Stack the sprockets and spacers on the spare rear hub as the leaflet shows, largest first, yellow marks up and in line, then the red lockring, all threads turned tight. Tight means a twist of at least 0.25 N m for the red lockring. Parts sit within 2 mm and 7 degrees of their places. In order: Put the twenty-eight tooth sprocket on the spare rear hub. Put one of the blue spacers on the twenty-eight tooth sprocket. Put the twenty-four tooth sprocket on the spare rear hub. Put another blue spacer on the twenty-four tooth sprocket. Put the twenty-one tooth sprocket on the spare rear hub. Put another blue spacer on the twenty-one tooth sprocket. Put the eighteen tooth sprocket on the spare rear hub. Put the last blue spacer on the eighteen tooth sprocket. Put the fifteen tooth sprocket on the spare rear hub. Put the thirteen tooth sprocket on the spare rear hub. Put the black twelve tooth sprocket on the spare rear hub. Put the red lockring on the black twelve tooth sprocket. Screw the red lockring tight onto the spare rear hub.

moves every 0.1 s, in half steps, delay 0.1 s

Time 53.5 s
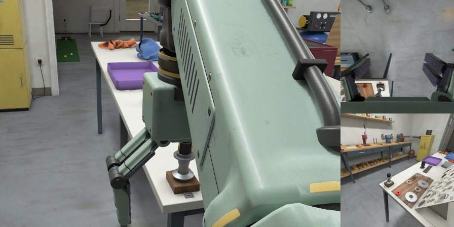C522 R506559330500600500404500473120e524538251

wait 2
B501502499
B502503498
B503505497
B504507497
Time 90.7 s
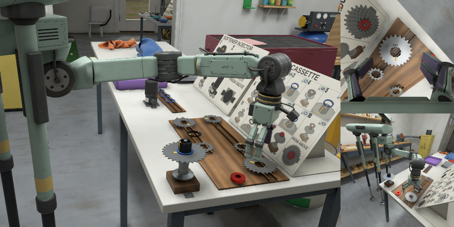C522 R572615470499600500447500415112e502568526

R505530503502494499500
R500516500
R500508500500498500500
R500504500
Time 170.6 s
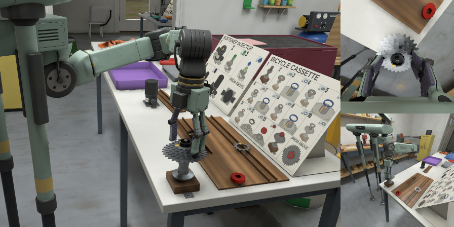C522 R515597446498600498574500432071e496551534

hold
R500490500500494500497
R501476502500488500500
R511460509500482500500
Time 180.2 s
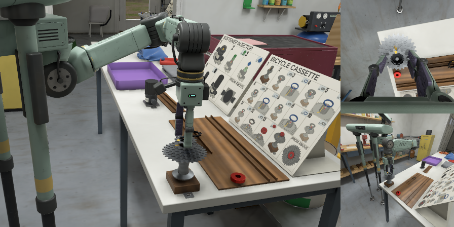C522 R515593446500600500488500599054e493540533

R500502500
R498502501
hold
R498500501
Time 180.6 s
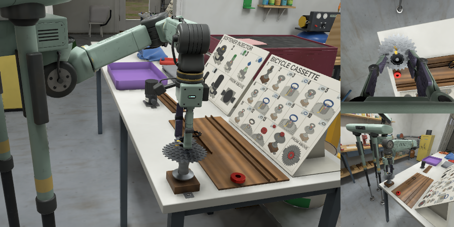C522 R515594446500600500488500599054e493541533

hold
R500502500
hold
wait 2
R500502500502500499500
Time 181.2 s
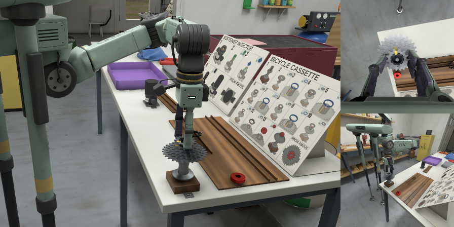C522 R515594446500600500488500599054e493541533

R500506500503500497500
R500508500
R500508500502500499510
R500504500500500500509
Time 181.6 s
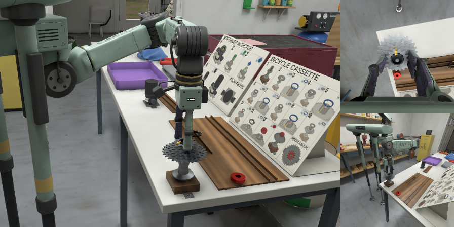C522 R515595446501600502488499599054e493541533

hold
hold
hold
hold
R500488500500508500500
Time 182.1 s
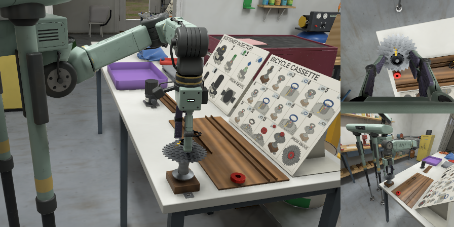C522 R515595446501600502488499599063e493541533

R500476503500518500500
R503464516500526500500
R506460534500532500500
R513470563500534500500e473506548
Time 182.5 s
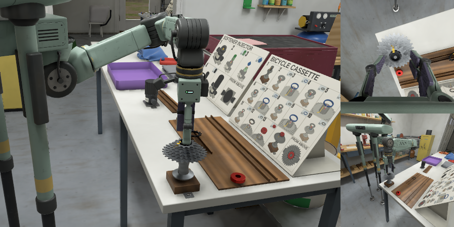C522 R515591447502600501499499600063e492541534

R518482588498536501500e462516565
R519494600500536503500
R520502608501536502500e447518573
R520514605501534502500e440508568
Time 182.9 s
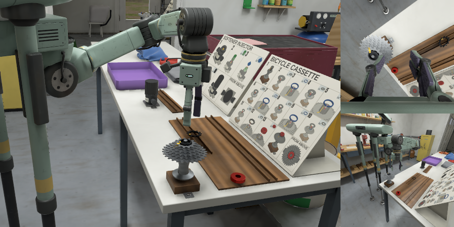C522 R518586467501600500528500596063e485544546

R520524608501536502500e442520564
R518538603501536502500e442522558
R519548600500536500500e440516553
R518552596502536499500e446528547
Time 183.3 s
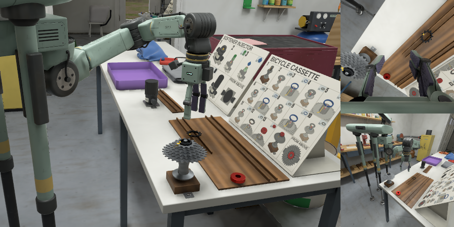C522 R523593489500600500552500585063e473548560

R516554592502536499500e455542539
R517560589501534502500e459548536
R517562586501534502500e461546531
R514558570502532499500
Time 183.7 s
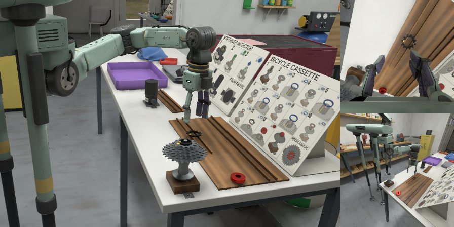C522 R526605509500600499572501569063e462556569

R509554553502528499500
R505544530502520499500
R502532511501510502500
R501520502
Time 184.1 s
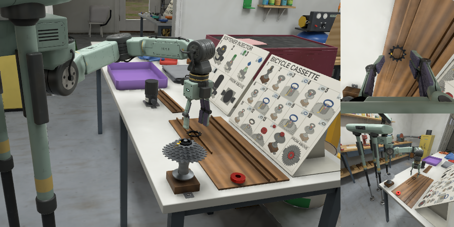C522 R528615518500600500583500556063e457564573

R500510500
hold
R500500500
hold
hold
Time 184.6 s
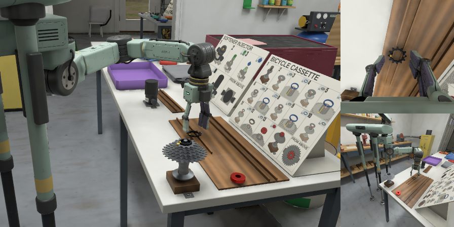C522 R528617518499600500583500555063e457566573

hold
R500510500
R500518500
R500522500
R500520500
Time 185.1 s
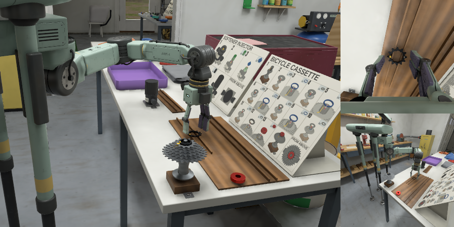C522 R528619518499600500583500555063e457567573

R500514500
R500506500
hold
R500500500500500497480
